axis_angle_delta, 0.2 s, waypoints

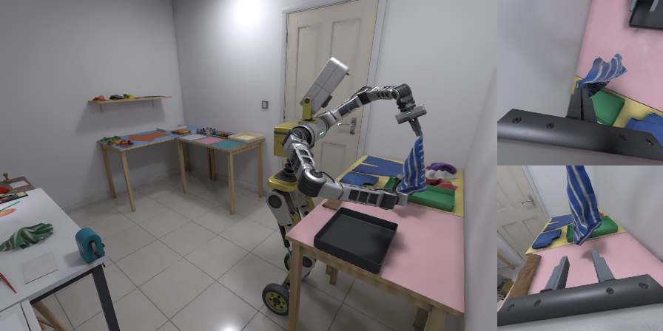R 480 -119 946, 15 95 -26, 99 -15 0, 43. L 536 98 1175, 49 -7 -87, -86 13 -50, 2. Base. Camera 428 -1255 1429, -49 80 -34, 86 51 -2

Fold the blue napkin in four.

right position: 0.0 0.0 0.0; rotation: -0.95 0.30 0.02 0.6
left rotation: 0.02 -0.08 1.00 0.3; gripper: 0.1
base: 0.0 0.0 0.0
